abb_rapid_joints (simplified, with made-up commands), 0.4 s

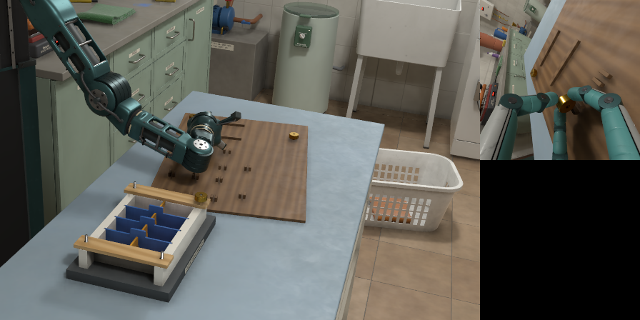R joints -16 33 41 96 -110 77, 385 325 51, -49 72 -49, 28 -40 -87, 19, tips 0 -12 147, 19 11 152, -18 10 151. Torso joints 700. Base. Camera 1449 -982 800, -53 73 -44, 79 61 8
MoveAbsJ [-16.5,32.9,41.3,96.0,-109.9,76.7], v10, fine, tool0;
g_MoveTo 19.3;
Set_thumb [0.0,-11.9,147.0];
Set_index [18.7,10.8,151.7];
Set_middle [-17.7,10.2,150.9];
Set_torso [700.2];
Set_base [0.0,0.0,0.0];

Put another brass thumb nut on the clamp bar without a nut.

MoveAbsJ [-15.8,25.7,64.2,93.7,-101.5,99.6], v300, fine, tool0;
g_MoveTo 4.3;
Set_thumb [0.0,-11.4,146.9];
Set_index [3.9,2.2,144.2];
Set_middle [-3.7,2.4,144.2];
